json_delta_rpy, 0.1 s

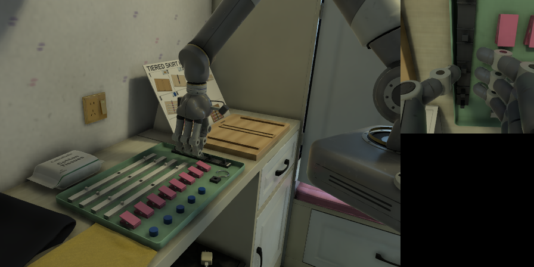R 547 192 42, 1 -1 -100, -46 89 -1, 20, tips 0 -22 174, 30 21 178, 0 21 178, -30 21 178. Base. Camera -228 649 418, 80 -49 -34, -51 -86 2

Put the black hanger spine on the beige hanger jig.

{"arm": {"position": {"x": -3.1, "y": 5.3, "z": 0.0}, "grip": 0.15, "thumb": {"thumb_x": 0.0, "thumb_y": -2.0, "thumb_z": 0.6}}}
